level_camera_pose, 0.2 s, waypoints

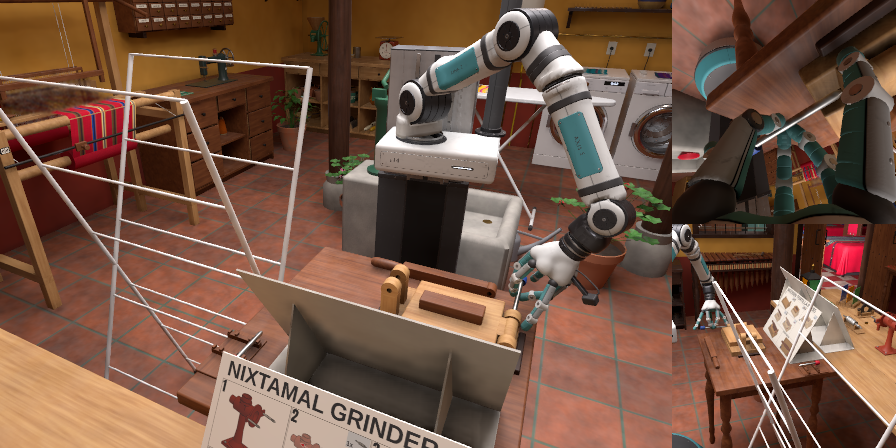R 412 591 826, -44 87 24, -79 -50 36, 6, tips 0 -11 146, 90 -29 145, 6 9 146, -6 9 145, -96 -31 143. Base. Camera 649, 0 45 89, 100 0 0
R603648456456587524421450536006t500500500i500500500m500500500r500500500l500500500 B500500500

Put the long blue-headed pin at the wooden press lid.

R602648455456587523421450536000t500520487i499500500m491484489r509486489l496499497
